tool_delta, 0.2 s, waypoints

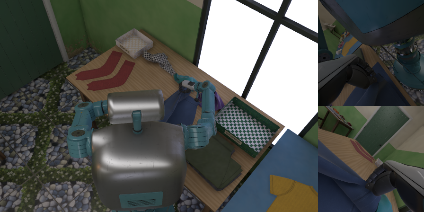R 193 1443 1139, -23 95 20, -73 -31 61, 0, tips 16 44 122, 20 57 125, 5 58 124. L -11 1391 798, -6 100 6, -75 -9 66, 0, tips 17 -44 123, 22 -57 125, 4 -52 123. Base. Camera 1538, 2 82 58, 100 -3 0

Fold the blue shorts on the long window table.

R500512494505500501500t505530483i500476488m500490494 L499524482502500500501t504468481i497526487m501508496 B500500500
